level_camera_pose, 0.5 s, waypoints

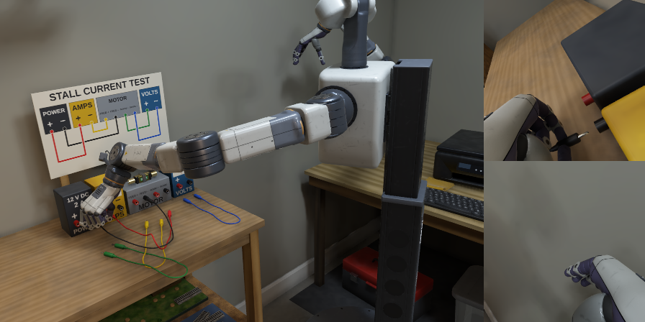R 261 243 1768, 0 100 0, -90 0 44, 96, tips 15 -12 123, 21 106 124, 4 106 125, -13 107 122, -28 104 102. L -445 582 1074, -5 99 9, 72 -3 70, 0, tips 17 -36 105, 19 -55 107, 7 -45 63, -10 -41 57, -21 -41 52. Base. Camera 614, -2 35 94, 100 6 0
R565561692500600500410500544096t500500500i500500500m500500500r500500500l500500500 L389645518495599509572497570000t500500500i500500500m500500500r500500500l500500500 B500500500

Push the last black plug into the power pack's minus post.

L388646519495599509569497572000t503481489i504518487r500498499l500499499
